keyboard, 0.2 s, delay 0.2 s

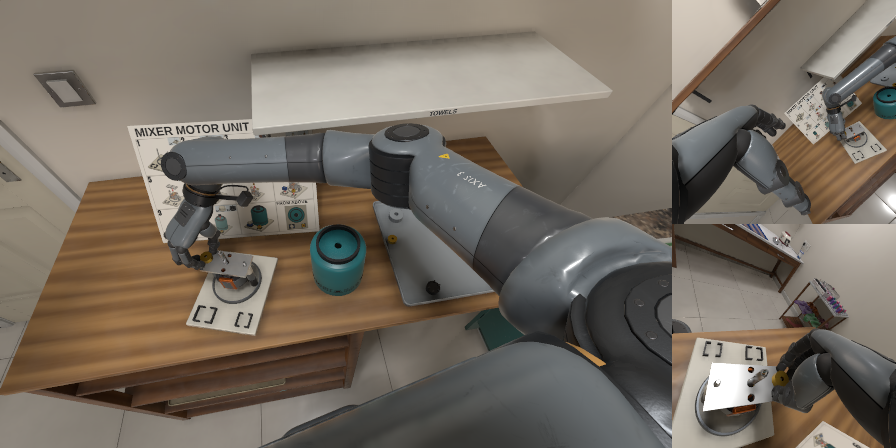R -280 563 332, 1 100 1, -67 1 -75, 18, tips 16 28 123, 25 64 124, 6 62 123, -13 40 62. L -423 104 136, -1 100 0, -1 0 -100, 96, tips 17 13 122, 29 -106 123, 6 -107 125, -18 -107 121. Base. Head -20 54. Camera 1590, 0 80 59, 100 0 0

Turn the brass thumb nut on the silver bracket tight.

R> e1 z4 thumb 0 -2 0 index 0 1 0 middle 0 1 0
